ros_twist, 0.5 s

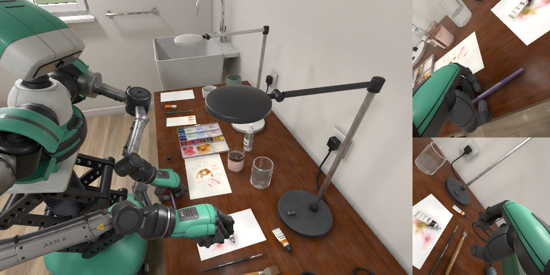R 517 -449 145, 38 -20 -90, 92 17 34, 33, tips 15 23 124, 23 70 125, 6 71 125, -9 40 66, -21 39 59. L 421 -209 -5, 0 1 -100, -99 -10 0, 8, tips 17 -31 106, 18 -63 107, 6 -44 74, -10 -40 67, -21 -39 60. Camera 456 -689 654, 15 76 -64, 98 -21 -3

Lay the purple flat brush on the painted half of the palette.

right_twist: {linear: {x: 0.001, y: 0.001, z: 0.000}, angular: {x: 0.00, y: 0.00, z: 0.00}}
right_gripper: {position: 0.032}
right_thumb: {thumb_x: 0.000, thumb_y: 0.000, thumb_z: 0.000}
right_index: {index_x: 0.000, index_y: 0.000, index_z: 0.000}
right_middle: {middle_x: 0.000, middle_y: 0.000, middle_z: 0.000}
right_ring: {ring_x: 0.000, ring_y: 0.000, ring_z: 0.000}
right_little: {little_x: 0.000, little_y: 0.000, little_z: 0.000}
left_twist: {linear: {x: -0.001, y: 0.001, z: 0.002}, angular: {x: 0.00, y: 0.00, z: 0.00}}
left_gripper: {position: 0.001}
left_thumb: {thumb_x: 0.000, thumb_y: -0.009, thumb_z: 0.000}
left_index: {index_x: 0.000, index_y: 0.009, index_z: 0.001}
left_middle: {middle_x: 0.000, middle_y: 0.000, middle_z: 0.000}
left_ring: {ring_x: 0.000, ring_y: 0.000, ring_z: 0.000}
left_little: {little_x: 0.000, little_y: 0.000, little_z: 0.000}
